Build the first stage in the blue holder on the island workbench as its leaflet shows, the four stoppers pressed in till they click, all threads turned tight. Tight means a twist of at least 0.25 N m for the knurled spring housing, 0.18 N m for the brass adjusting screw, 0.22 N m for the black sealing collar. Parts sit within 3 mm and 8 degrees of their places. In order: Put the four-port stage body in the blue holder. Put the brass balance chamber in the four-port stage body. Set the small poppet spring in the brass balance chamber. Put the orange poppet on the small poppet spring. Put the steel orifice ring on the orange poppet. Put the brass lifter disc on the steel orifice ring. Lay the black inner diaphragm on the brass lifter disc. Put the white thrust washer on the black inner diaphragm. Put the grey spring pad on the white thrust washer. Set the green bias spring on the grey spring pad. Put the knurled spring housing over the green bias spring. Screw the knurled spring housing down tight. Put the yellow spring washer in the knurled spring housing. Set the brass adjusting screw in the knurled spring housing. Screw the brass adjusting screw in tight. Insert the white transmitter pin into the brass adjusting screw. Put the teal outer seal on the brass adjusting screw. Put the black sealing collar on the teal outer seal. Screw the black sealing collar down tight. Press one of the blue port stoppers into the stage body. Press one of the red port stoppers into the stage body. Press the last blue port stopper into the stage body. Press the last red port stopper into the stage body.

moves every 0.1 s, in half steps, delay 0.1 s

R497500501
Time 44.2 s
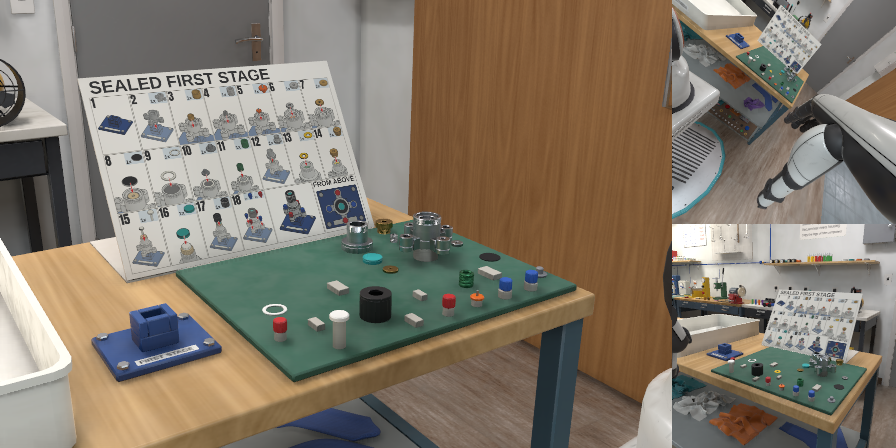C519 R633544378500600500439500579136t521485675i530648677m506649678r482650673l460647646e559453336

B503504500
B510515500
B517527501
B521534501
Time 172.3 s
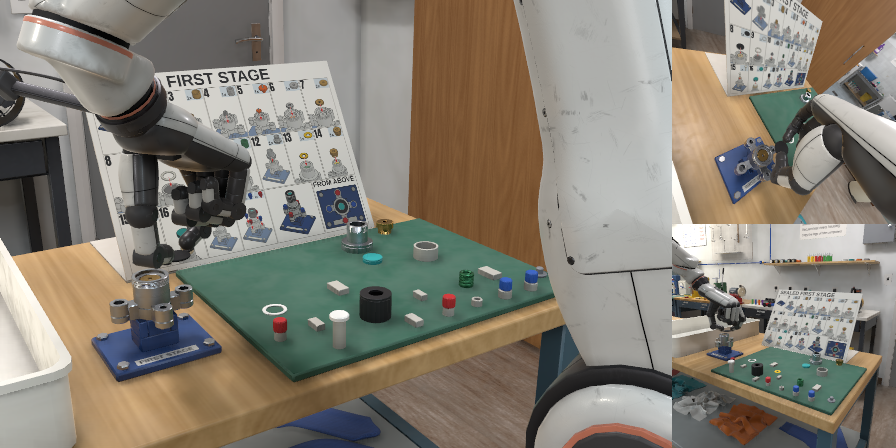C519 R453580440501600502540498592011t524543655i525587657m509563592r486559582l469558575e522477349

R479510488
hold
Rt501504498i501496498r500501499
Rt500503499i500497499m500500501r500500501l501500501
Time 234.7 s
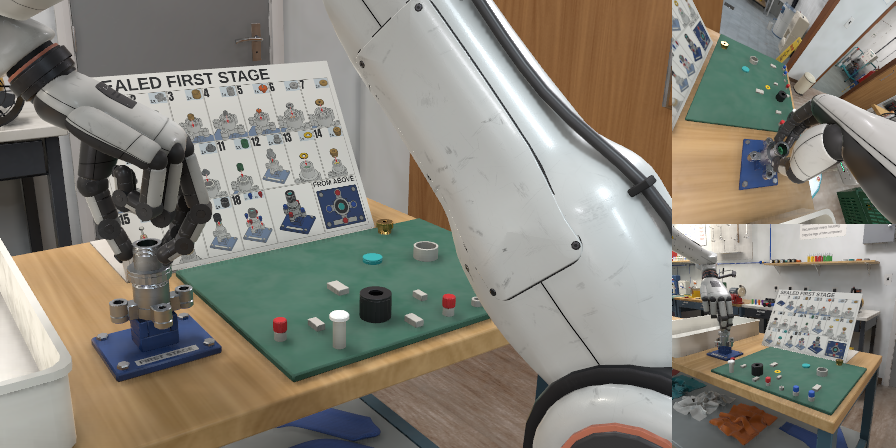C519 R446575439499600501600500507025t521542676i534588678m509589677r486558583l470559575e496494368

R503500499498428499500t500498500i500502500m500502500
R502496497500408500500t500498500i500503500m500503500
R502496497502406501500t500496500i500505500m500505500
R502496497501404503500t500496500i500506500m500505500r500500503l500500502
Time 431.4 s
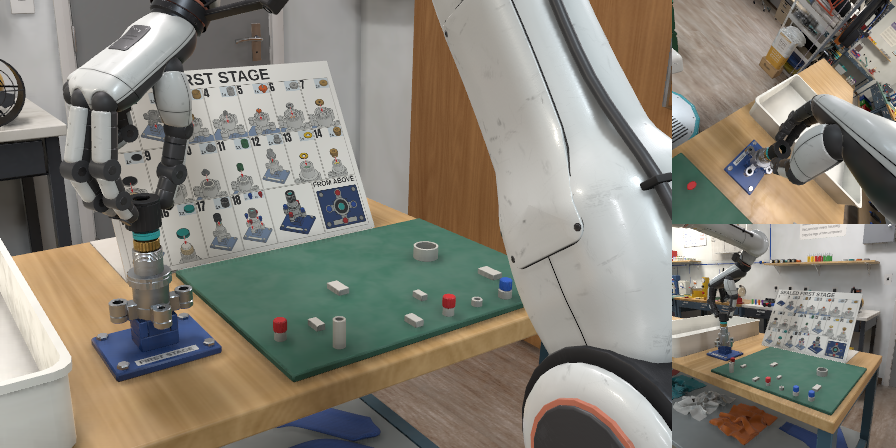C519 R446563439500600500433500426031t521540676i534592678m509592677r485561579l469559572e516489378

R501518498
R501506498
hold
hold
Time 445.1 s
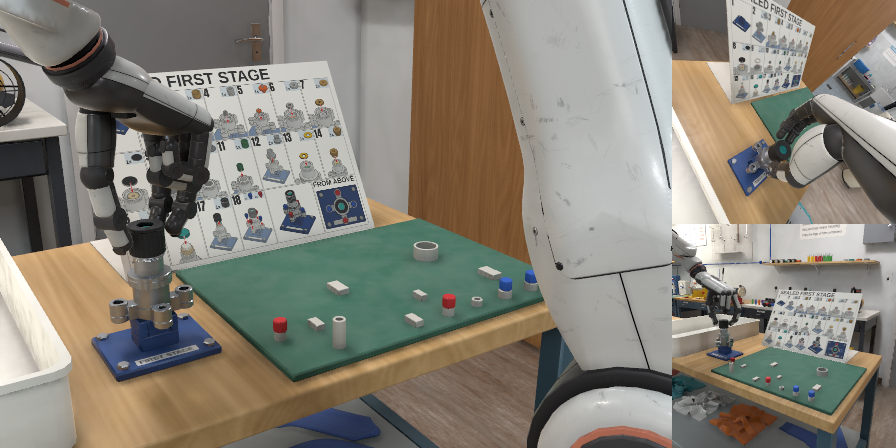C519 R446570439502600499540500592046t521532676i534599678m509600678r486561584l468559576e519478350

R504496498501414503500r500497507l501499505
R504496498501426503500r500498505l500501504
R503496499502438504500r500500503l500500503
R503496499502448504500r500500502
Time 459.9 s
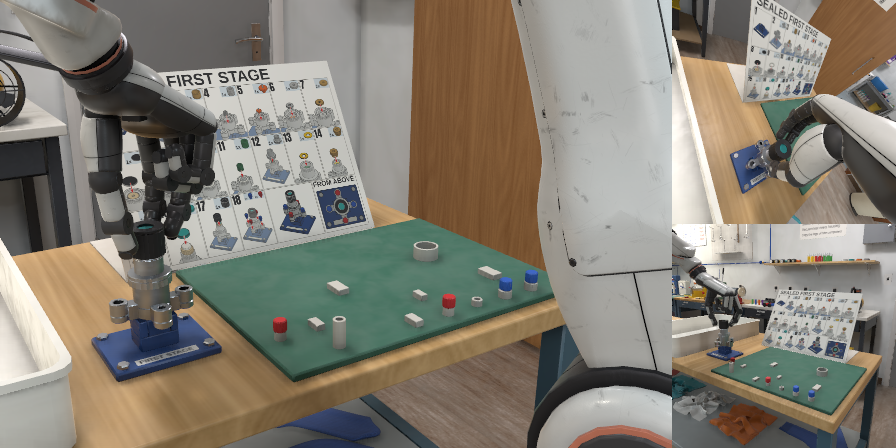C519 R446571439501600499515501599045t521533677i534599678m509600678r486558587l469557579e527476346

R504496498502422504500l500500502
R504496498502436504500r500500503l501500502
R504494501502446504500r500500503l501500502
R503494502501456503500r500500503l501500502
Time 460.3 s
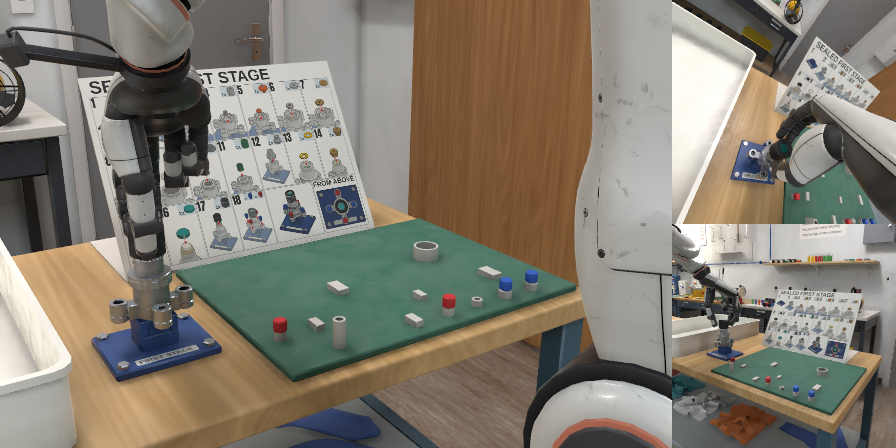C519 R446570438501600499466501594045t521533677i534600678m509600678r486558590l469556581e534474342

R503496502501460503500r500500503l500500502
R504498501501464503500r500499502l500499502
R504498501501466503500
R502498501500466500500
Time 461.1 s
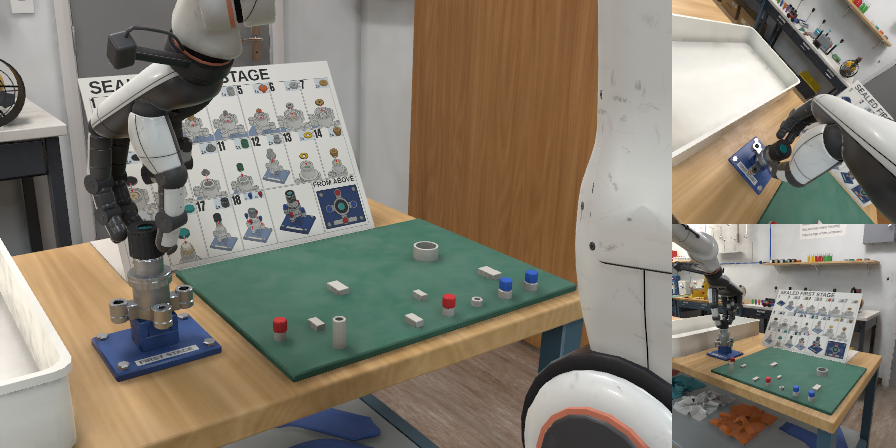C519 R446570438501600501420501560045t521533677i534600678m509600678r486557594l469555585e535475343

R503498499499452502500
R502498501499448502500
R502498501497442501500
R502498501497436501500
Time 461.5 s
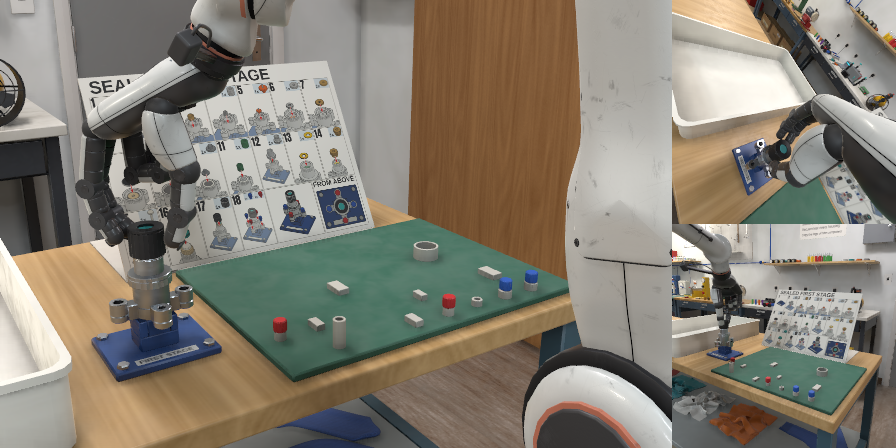C519 R446570439501600501404500528045t521533677i534600678m509600678r486557594l469555585e532476349

R502498501497430501500
R502498501497424501500
R502500501498420499500t500503500i500497500m500497500
R502500501498418499500t500505500i500495500m500495500
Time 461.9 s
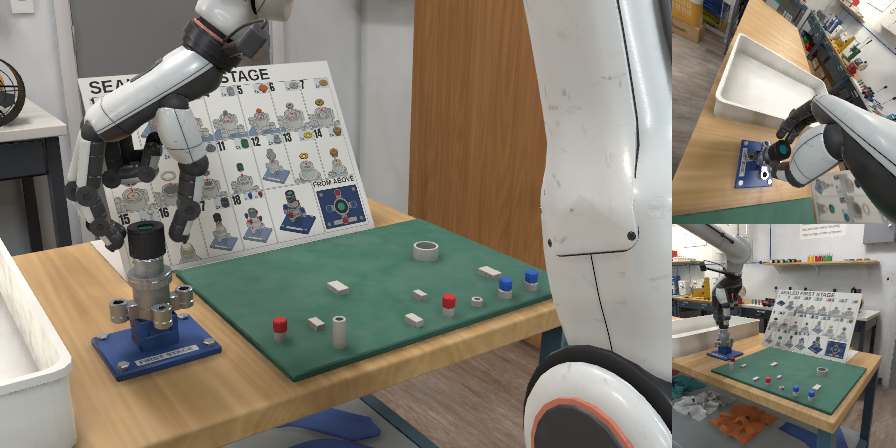C519 R446570439500600501403500477045t521533677i534600678m509600678r486557594l469555585e526480363

R500498500497422498500t500505500i500495500m500495500
R500498500497444498500t500501500i500499500m500499500
R501500498497468498500t500508498i499496499m500496499r500500499l501500499
R502498497497488498500t501517496i499492498m500492497r500500496l501501496
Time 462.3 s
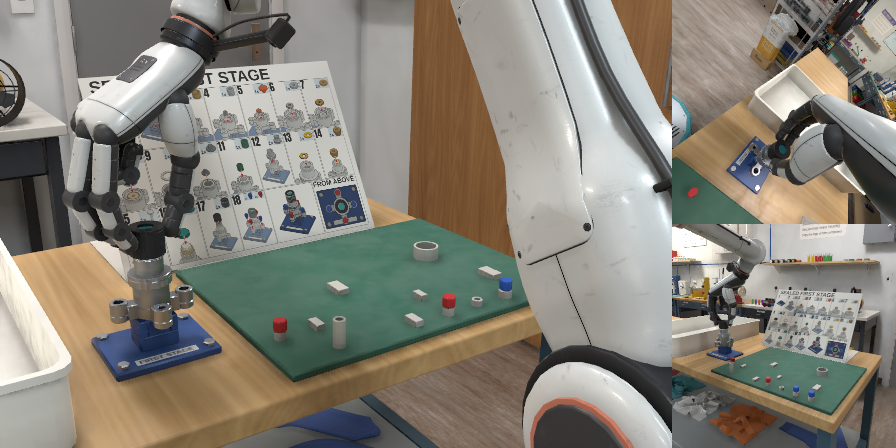C519 R446570439499600502428501430036t522538677i534595678m509595678r486557594l469555585e518488376

R501498498t502524493i499489497m499489496r500500496
Rt502521495i499491498r500500496l501501496
Rt502519495m500491497r500500496l501501496
Rt501517496i499493499m500492498r500500496
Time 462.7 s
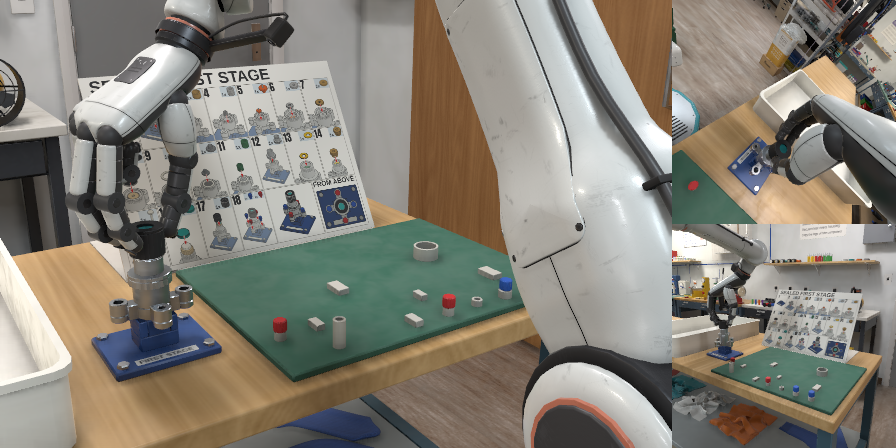C519 R446570439500600501432501427030t522541676i534592677m508593677r486557589l470556581e516489378

R501498498499508502500t501515496i499494498m500493498r500501496l500501497
R501498498499520502500t501512497i499495499m500495498r500501496l500501497
R501498498500544500500t501510498i499496499m500496499r499501496l500501497
R502498497500570500500t501508498i500497499r499501496l500501497
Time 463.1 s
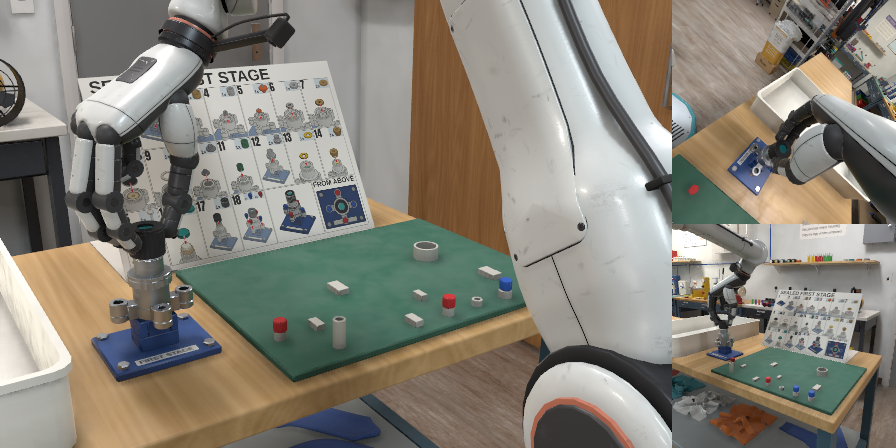C519 R446570439500600500427500431031t521540676i533592678m509593678r486558584l470558576e518488377

R502498497502582501500t501508498m500497499
R502498497503584502500t501507499i500498500r500502498l500501498
R502498497503578502500
R502498497503574502500t501509498i499497499r500502499
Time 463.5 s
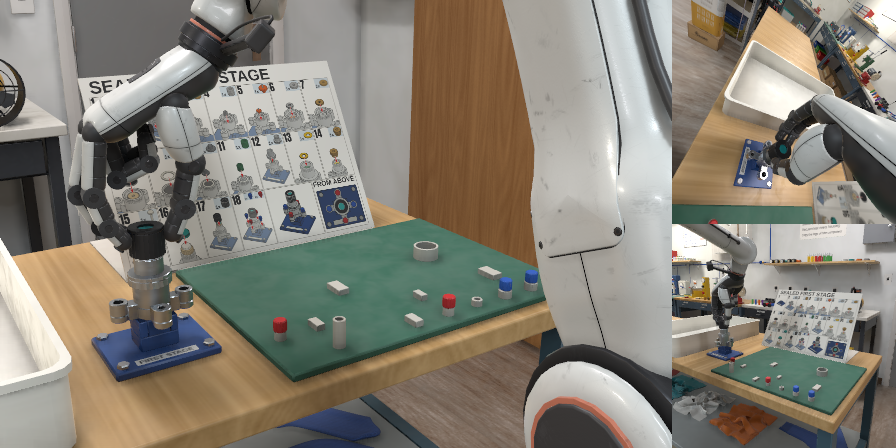C519 R446570439501600499402501480032t521540676i534592678m509593678r486559581l469559573e526480363

R501498498503566502500t502508498r499502499
R501498498503560502500t502506498i499498499m500497499
R503498499503556502500
R501498498504550501500t502509498i500497500m500496499
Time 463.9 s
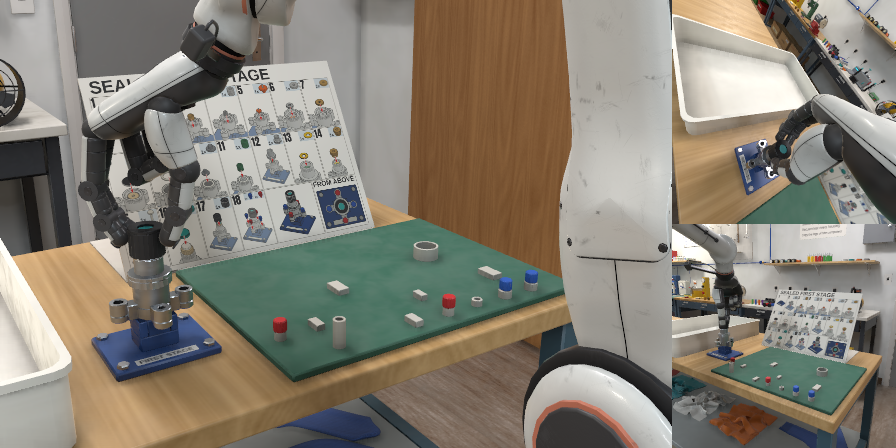C519 R446570439501600498405501531032t521540676i533593677m509594678r485561579l469559572e532476350

R501498498504544501500t502513497i499494499m500494498
R501498498503540499500t501515497m499493498
R501498498503538499500i499494498
R501498498501536498500t501513497
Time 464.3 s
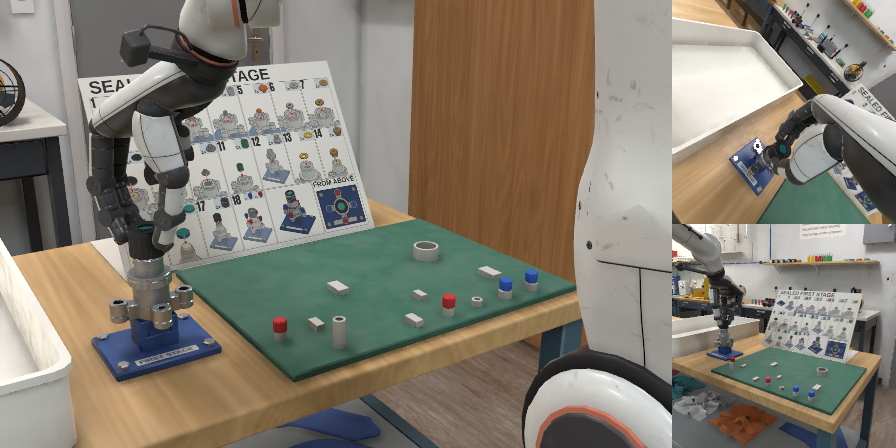C519 R446570439500600499421500562031t521540676i533592678m509593678r485561579l469559572e535475343

R501498498500536500500t501511497m500494498
R503498499502536501500t502509498i499495499m500495498
R503498499503536499500i499496499
R501498498501538498500t502508498
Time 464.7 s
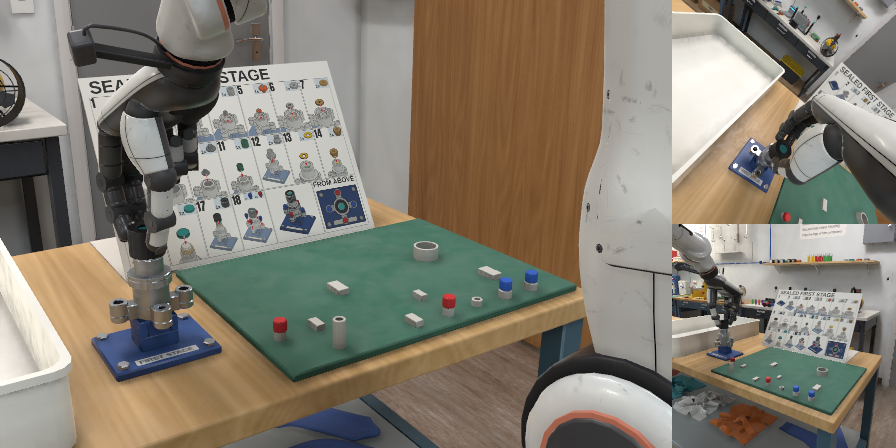C519 R446570438499600499441500581031t521541676i533593678m508594678r485561579l469559572e536474341

R501498498501544498500
R501500498501550498500
R502498501499562497500
R502498501499574497500t501510498i500494499m500494498
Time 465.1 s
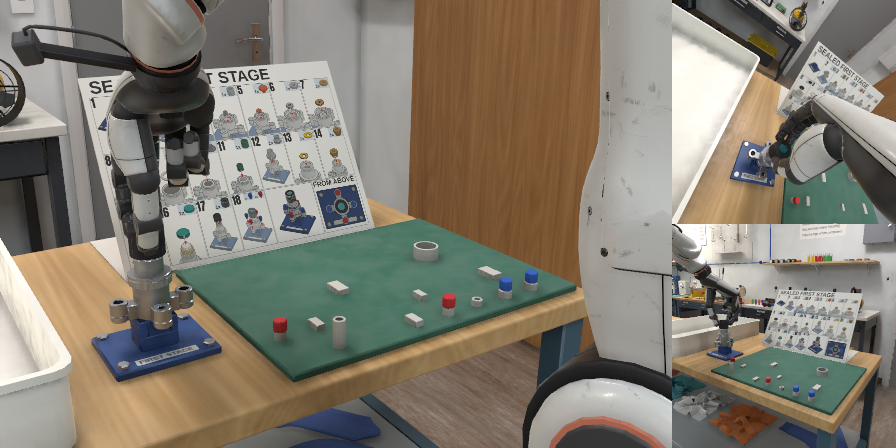C519 R446570438499600500471500596031t522541676i533593678m508594678r485561579l469559572e534474341

R502500501501584498500
R502498501501590498500t500511497m500494498
R502498501499594497500
R502498501498594496500t500510498m500495499
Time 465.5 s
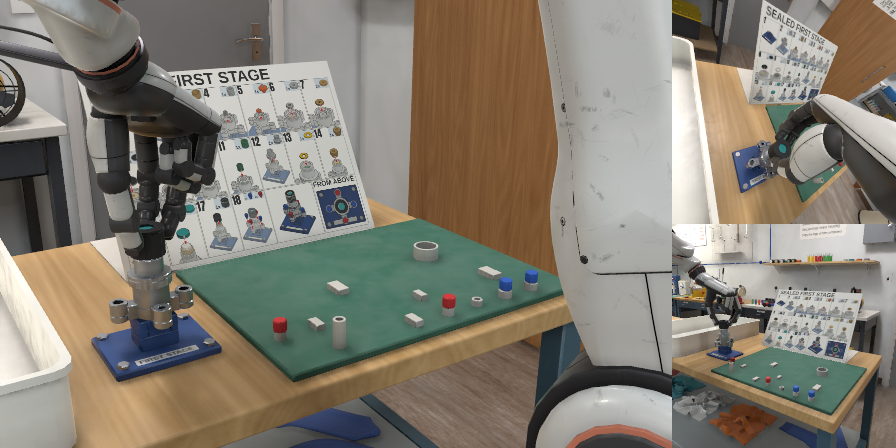C519 R446570439498600500531500595031t522540676i534593678m509593677r485561579l469559572e523477347

R502498501498594496500t501509499i499496499m500496499
R502500501497594498500t501508499
R503500499498592499500t501507499i499497499m500497499
R504500501498584499500t501505499i499498499m500498499
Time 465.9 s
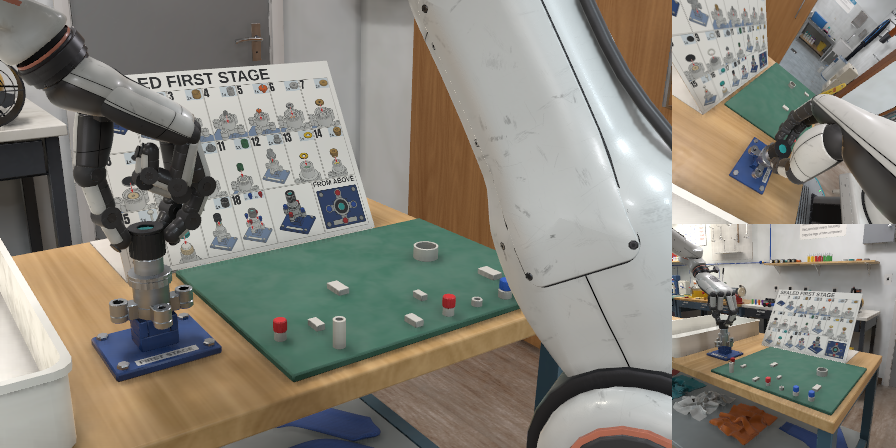C519 R446570439499600501586500552031t521540677i534592678m509593678r485561579l469559572e505485359

R503500499497548498500t500502500i500499500m500499500
R503500499497502498500t500500499i500501500m500501500
R506500499498458499500t500499500i500501500m500501500
R504500498500424500500t500498500i500502500m500502500
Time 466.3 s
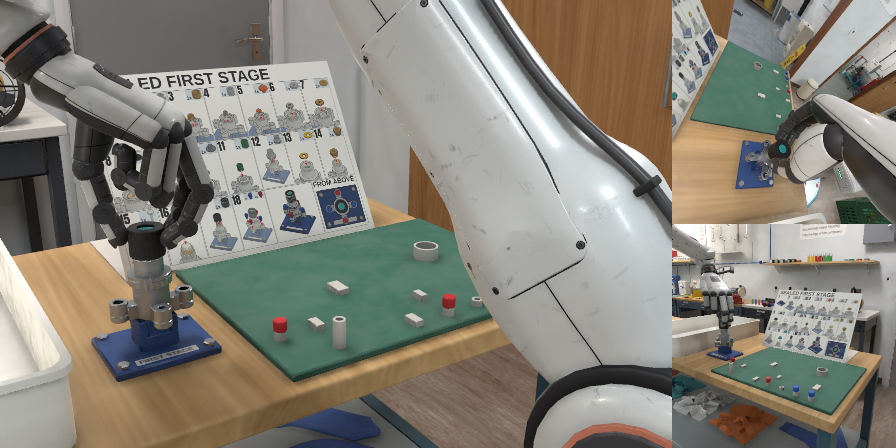C519 R446570439500600500597500523034t522539677i534594678m509594678r485561579l469559572e499490364

R504496498500410500500t499498500i500503500m500503500
R502494497500406500500t500495500i500506500m500506500r500499502l500499502
R503496499502406501500m500504500r500500505
R503496499502406504500r500498505l501497507
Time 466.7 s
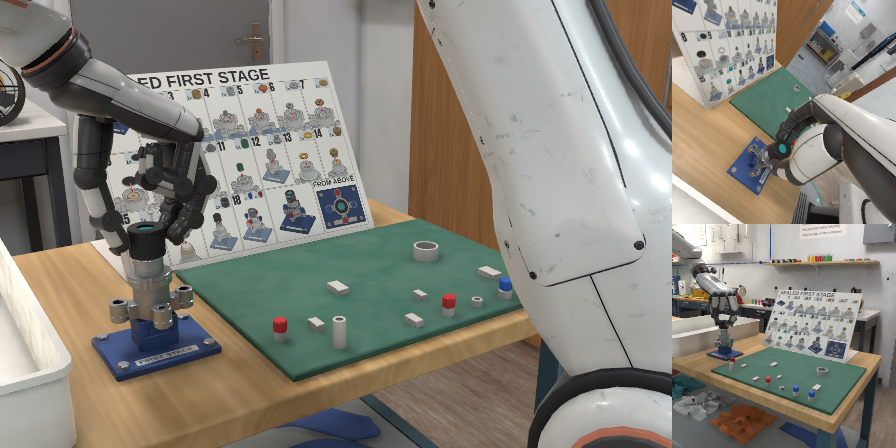C519 R446571439501600499562500578043t521535677i534598678m509599678r485560581l469559573e515480352

R504496498502408504500r500497509l501499504
R504494498503408502500l501498507
R504494498503414502500r500501505l501499506
R504496498501426503500r500500503l501499505
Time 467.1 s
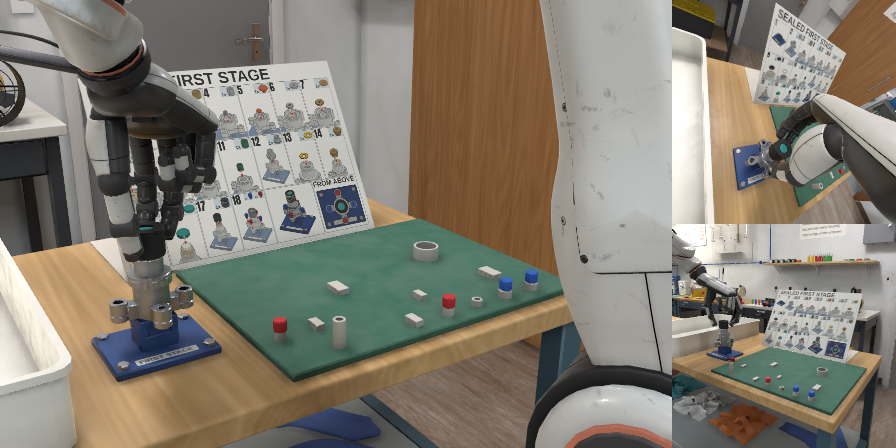C519 R446571439501600499506501600046t521533677i534600678m509600678r486557589l469557579e528476345

R503496499501438503500r500500503
R502494501502446504500r500499502
R504496501502454504500
R504496501501460503500
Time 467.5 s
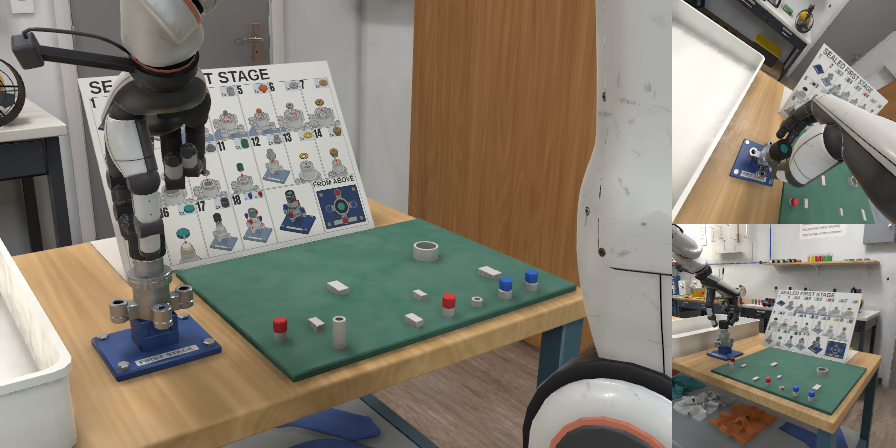C519 R446571438502600499457501590046t521533677i534600678m509600678r486558593l470556584e535474341

R504498501501464503500
R503498502501466503500
R503498502499466502500
R502498501499464502500
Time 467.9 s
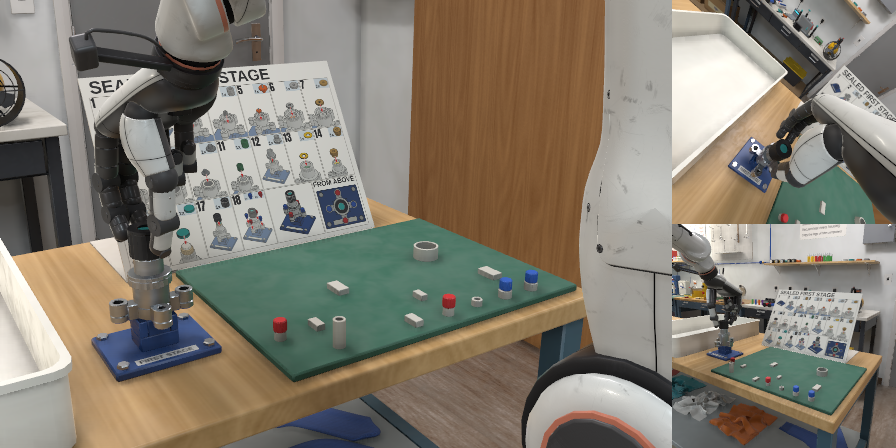C519 R446570438501600500433500575046t521533677i534600678m509600678r486558593l470556584e536474341

R502498501499462502500l500500501
R502496501500460500500
R502498501500458500500
R504500501499454502500
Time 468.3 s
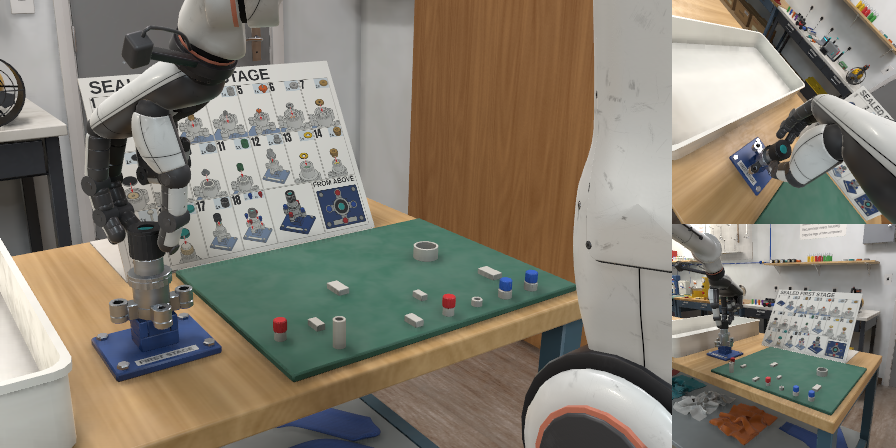C519 R446570438501600500415501553046t521533677i534600678m509600678r486557594l469556585e534475345

R504498501499448502500l501500500
R502498501499442502500
R502498501497436501500
R502500501497430501500
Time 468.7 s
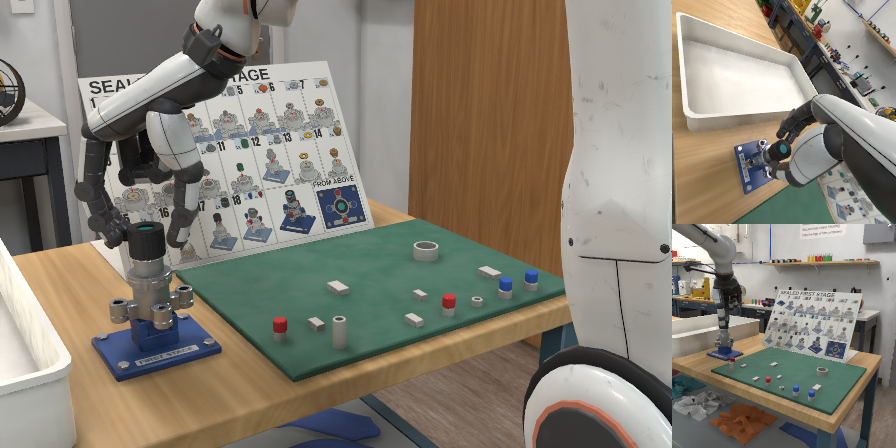C519 R446570438500600501401500517046t521533677i534600678m509600678r486557594l470556585e531476352

R502500501498426499500
R502500501498422499500t500503500i500497500m500497500
R502498501497418498500t500506500i500495500m500495500
R502500501497422498500i500495500m500495500
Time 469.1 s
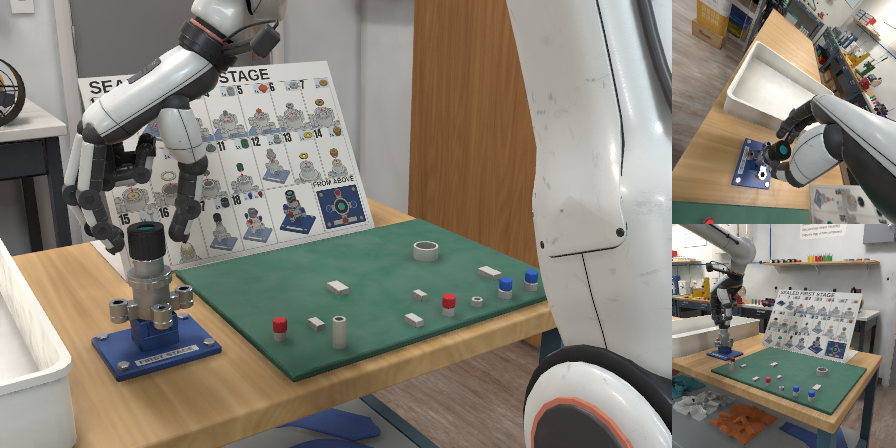C519 R446570439500600502407500462045t521533677i534600678m509599678r486557594l470556585e524482366

R502500501497446498500t500505500i500495500m500495500
R503500499497470498500t499500500i500495500m500495500
Rt500508498i499497499m500497499r500500499l500500499
Rt501520494i499493497m500493496r500500496l500500496
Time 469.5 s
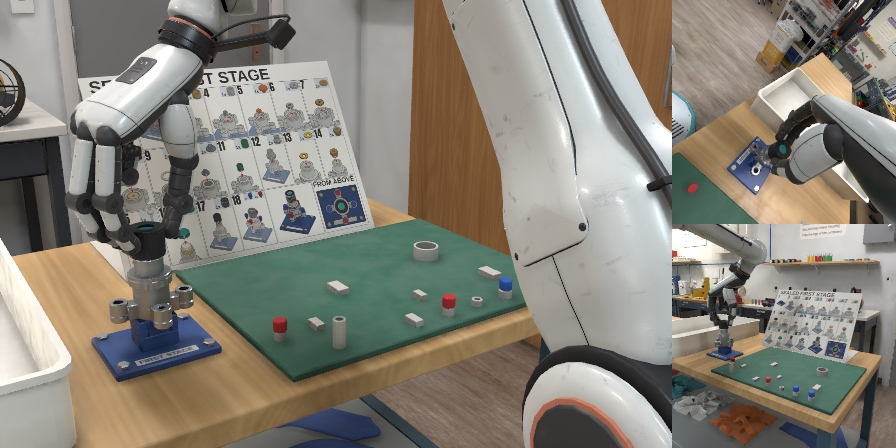C519 R446570439499600501432500427034t522538677i534593678m509593678r486557594l470556585e517489377

R501498498498500499500t502528491i498489496m500489495l501500496
Rt502526492r500500496l501501496
Rt502528491i498487497m499487495r500500496l501501496
R501496498500502500500t502529491m499486495r500501496
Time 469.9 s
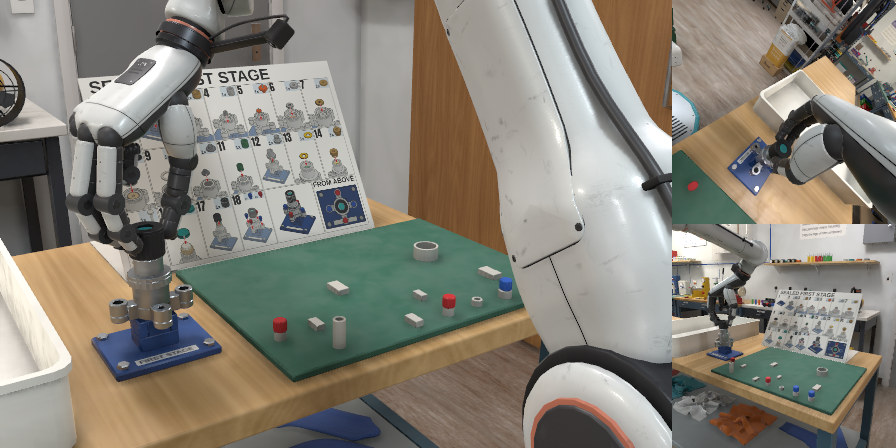C519 R446571439500600500432500426030t522541676i534592677m509593677r486557589l470556581e516489378

R501496498500510500500t502528491r500501496l501501497
R501496498500522500500t503527491i498488496m500487495r500501496l500501497
R501496498500542500500t502520494i499492497m500491496r500501496l500501497
R501496498502560501500t502518495i499493498m500492497r500501496l500501497
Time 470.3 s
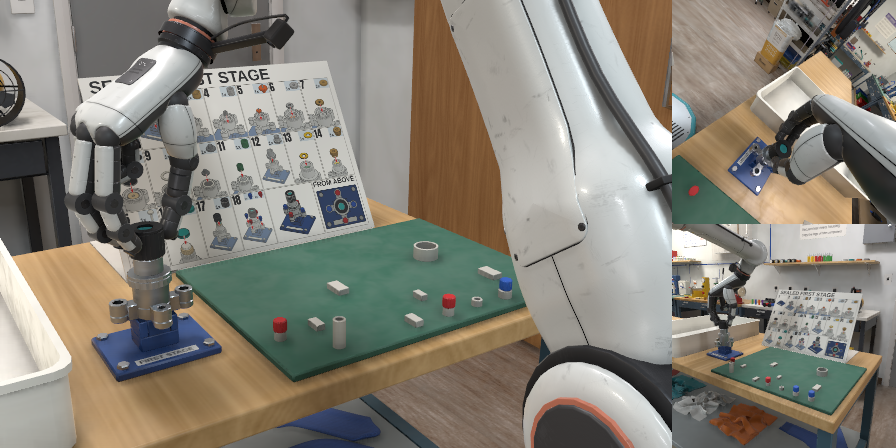C519 R446570439501600500426500432030t521541676i534592677m508592677r486558584l470558576e518488376

R502496497501570503500t502520494i499492498m500491497l500501497
R502496497501570503500t502524492i498490497m500489496r499502498l500501498
R501496498503568502500t502525492
R501496498503564502500r499502499
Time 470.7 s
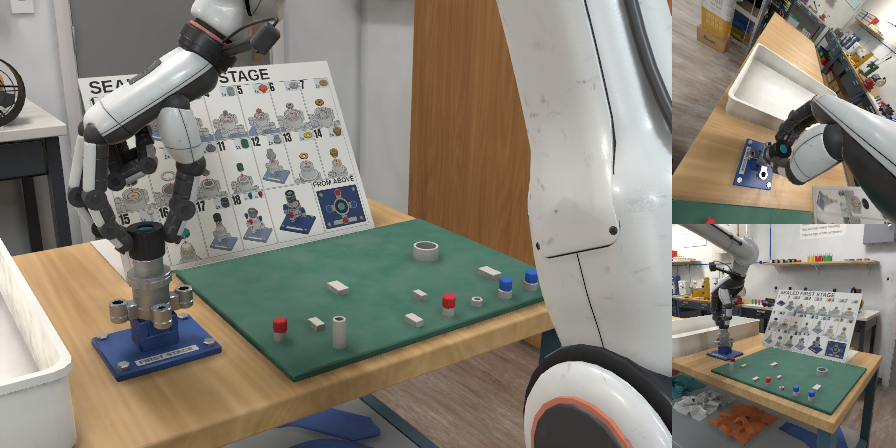C519 R446571439501600499403501474030t522541676i534592677m509593677r486559580l469559573e525481365

R502496497503560502500i498489497
R501496498503556502500t502526492
R501496498504552501500
R501496498503548499500
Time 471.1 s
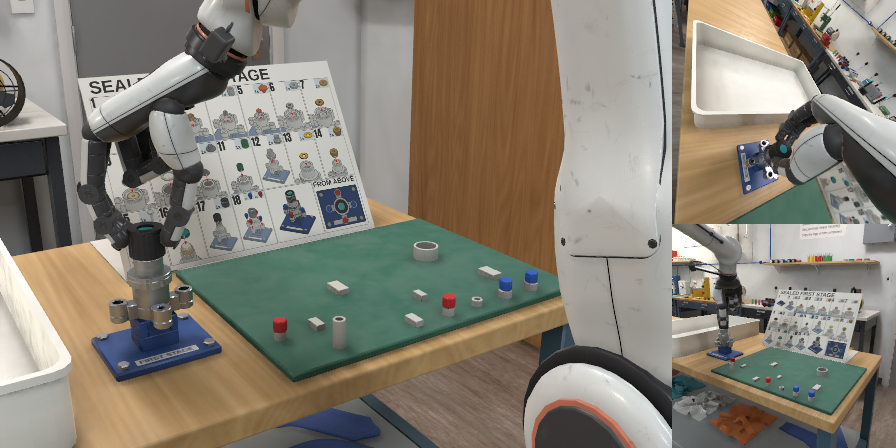C519 R446571439500600499402500519030t521541676i533592677m509593677r485561580l469559572e531476353

R501496498503544499500
R503496499503538499500
R503496499503536499500t503525493
R503496499502534501500
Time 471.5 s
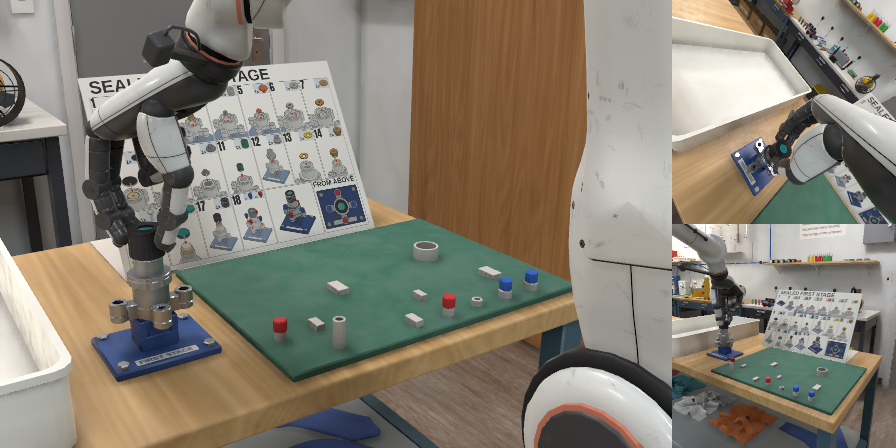C519 R446571438500600499414501551030t521541676i533592677m509593677r485561580l469559572e534475345

R501496498502532501500
R501496498501530498500t502523493i498489497
R501496498501528498500
R501496498500528500500
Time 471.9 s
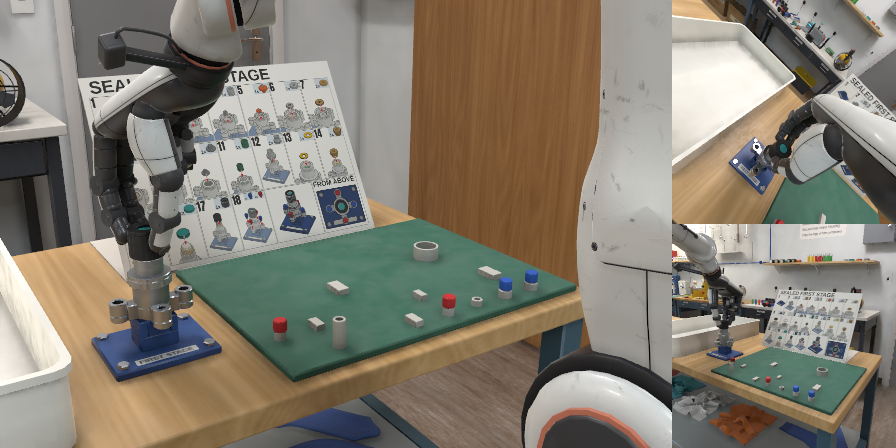C519 R446571438500600499429500570030t522541676i533592677m509593677r485561580l469559572e536474342

R503496499500530500500t502522494i499490497m500489496
R501496498501530498500t502521494
R501496498501532498500
R501496498500534500500m500490496
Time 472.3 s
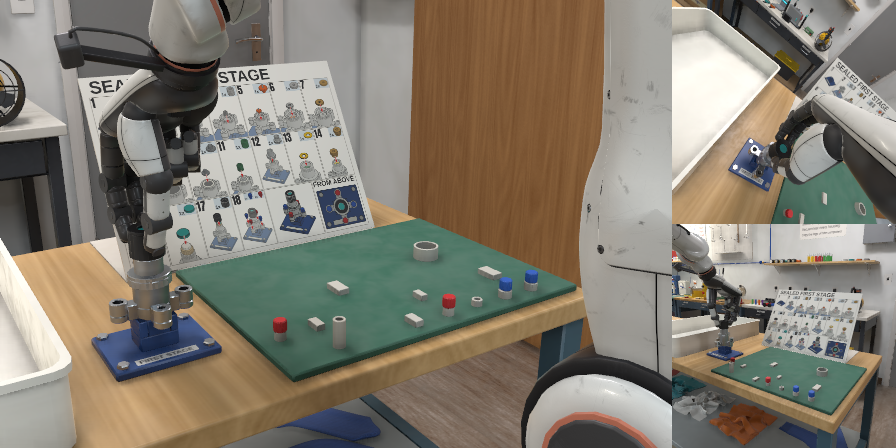C519 R446571438500600500446500584030t522541676i534592677m509593677r485561580l469559572e536474341

R501496498500538500500t502520494i498491497
R501496498500544500500
R502496501501554498500
R502496501501562498500t502522494i498490498m499489496
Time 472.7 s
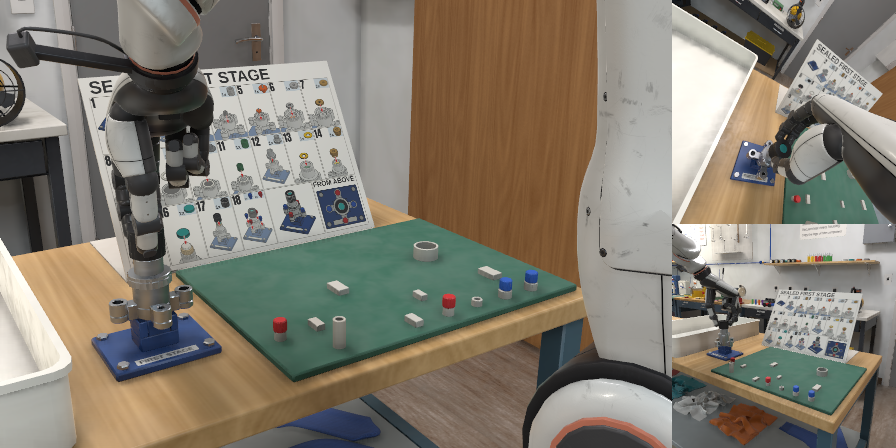C519 R446571438499600500473500596030t522541676i534593677m509593677r485561580l469559572e534474341

R500496500498570499500
R502496501498576499500
R503496499498580499500
R503496499499578497500t502520494
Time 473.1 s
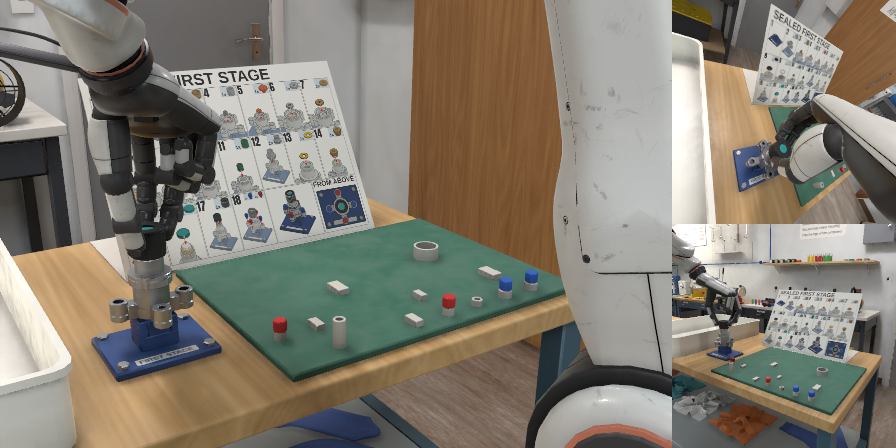C519 R446570439499600500524500597030t521541676i533592678m508593677r485561580l469559572e525476347

R501498498498580496500
R501498498497578498500t503518495i499492497m500490496
R504496498497578501500t504517495
R504496498497578501500t506517495
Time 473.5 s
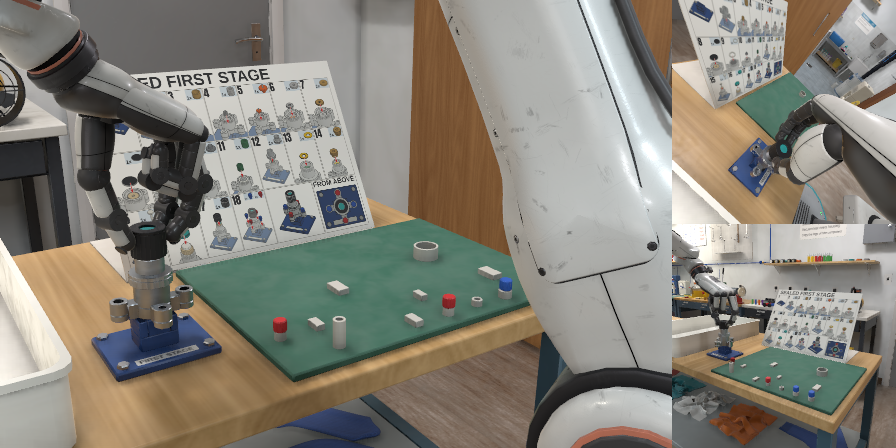C519 R446570439500600501574500567030t519541676i534592678m509594678r485561580l469559572e510483356

R504498498496578499500t507518495
R501498498496568499500t508520495i498492498m499489496
R502498497496540499500
R503498499500498500500t510520495i498491498
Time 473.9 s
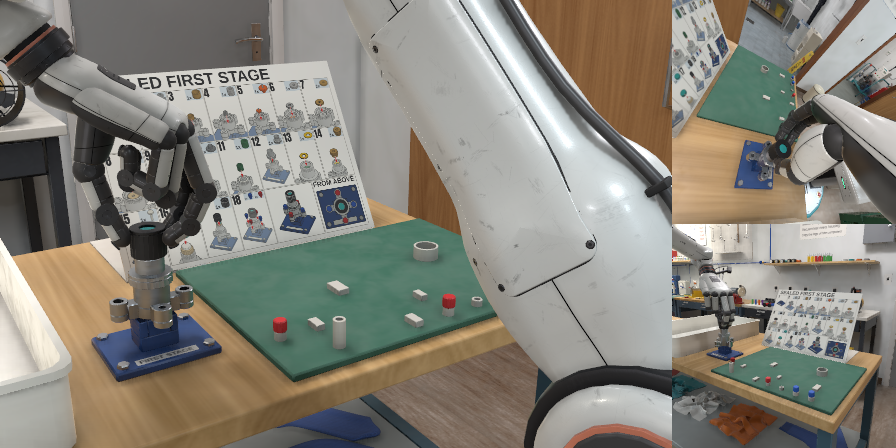C519 R446570439500600501598500519030t517542676i534592677m509593677r485561580l469559572e498492366

hold
hold
Rt509520494i497489497
hold
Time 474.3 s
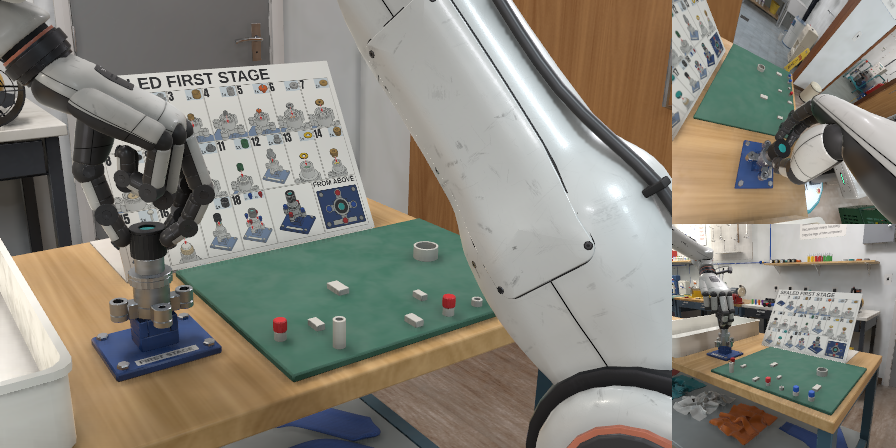C519 R446570439500600502598500520029t518542676i534593678m508592677r485561580l469559572e498492366

Rt510521494
Rt510526492i498486496m500488496
Rt511527491m500488495
Ri497486496
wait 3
R503496502499512502500
R505494503496520502500
